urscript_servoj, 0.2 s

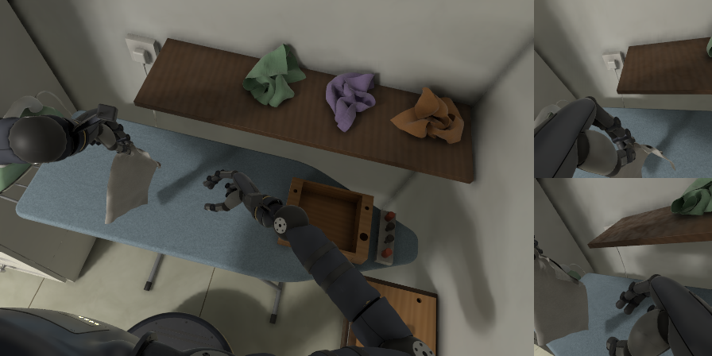R joints 33 60 -60 113 96 -21 27, 450 -94 1068, -20 82 -54, 97 24 0, 40, tips 15 19 124, 24 74 126, 6 74 125, -10 40 66, -22 39 59. L joints 62 35 -61 132 39 -109 110, 468 87 1183, 12 -34 -93, -88 -48 6, 0, tips 15 -34 125, 23 -48 125, 7 -46 125, -10 -43 56, -22 -42 51. Torso joints 867. Base. Camera 120 -253 1833, 47 5 -88, 22 -97 7
servoj([0.5732, 1.0507, -1.0461, 1.9767, 1.6701, -0.3581, 0.4667]) # right
rq_move(149) # right
set_thumb([0.015, 0.019, 0.124]) # right
set_index([0.024, 0.074, 0.126]) # right
set_middle([0.006, 0.074, 0.125]) # right
set_ring([-0.010, 0.040, 0.066]) # right
set_little([-0.022, 0.039, 0.059]) # right
servoj([1.0864, 0.6125, -1.0661, 2.3082, 0.6827, -1.8970, 1.9214]) # left
rq_move(255) # left
set_thumb([0.015, -0.034, 0.125]) # left
set_index([0.023, -0.048, 0.125]) # left
set_middle([0.007, -0.046, 0.125]) # left
set_ring([-0.010, -0.043, 0.056]) # left
set_little([-0.022, -0.042, 0.051]) # left
set_torso([0.867])
set_base([0.000, 0.000, 0.0000])

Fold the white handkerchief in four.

servoj([0.5735, 1.0479, -1.0607, 1.9750, 1.6317, -0.3397, 0.5116]) # right
servoj([1.1806, 0.5556, -1.1653, 2.2634, 0.7072, -2.0043, 2.0292]) # left
set_thumb([0.017, -0.060, 0.115]) # left
set_index([0.020, -0.038, 0.121]) # left
set_middle([0.004, -0.036, 0.119]) # left
set_ring([-0.010, -0.044, 0.056]) # left
set_little([-0.021, -0.041, 0.052]) # left
set_torso([0.868])
set_base([0.000, 0.000, -0.0003])
